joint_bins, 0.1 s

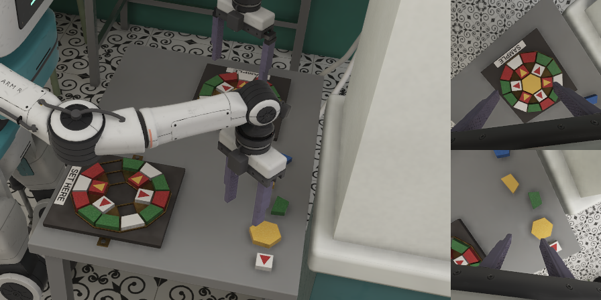R joints 80 23 -76 55 -103 93 -22, 608 -206 917, 0 0 -100, 80 -60 0, 67. L joints 98 35 -103 84 98 -83 -73, 529 201 949, 0 0 -100, 87 -50 0, 128. Torso joints 383. Base. Camera 655 -1115 1896, -8 73 -68, 98 18 8

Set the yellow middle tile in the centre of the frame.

128 128 128 128 128 128 128 133 128 128 128 128 128 128 128 255 128 128 128 128
